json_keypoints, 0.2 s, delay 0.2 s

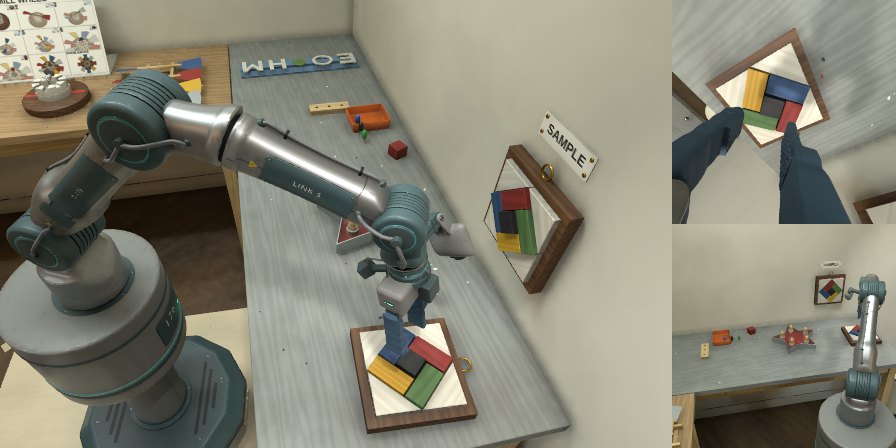R 698 -224 154, 19 -7 -98, 65 75 7, 50. Base. Camera 526 -620 822, 6 70 -72, 100 -8 0
{"arm": {"points": [674.4, -214.7, 271.2, 675.0, -249.8, 151.3, 720.6, -197.3, 156.4]}, "base": [0.0, 0.0, 0.000]}

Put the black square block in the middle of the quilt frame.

{"arm": {"points": [655.3, -208.8, 292.4, 667.4, -247.3, 174.1, 712.5, -194.6, 182.2]}}
